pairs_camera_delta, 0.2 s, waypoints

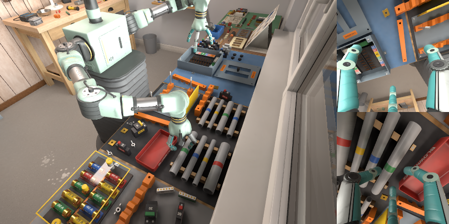R 59 139 797, 12 74 66, -87 -24 43, 57, tips 0 -37 147, 32 18 147, -32 18 147. L 179 -407 1087, 4 71 70, -32 67 -67, 142, tips 0 82 147, 71 -41 147, -71 -41 147. Base. Camera 1492, -4 -71 -70

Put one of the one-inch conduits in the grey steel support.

R: position x=+4 y=+20 z=+18 grip=+1 thumb thumb_x=+0 thumb_y=+0 thumb_z=+0 index index_x=+0 index_y=+0 index_z=+0 middle middle_x=+0 middle_y=+0 middle_z=+0 | base forward=+0 left=+0 turn_left=+0.0
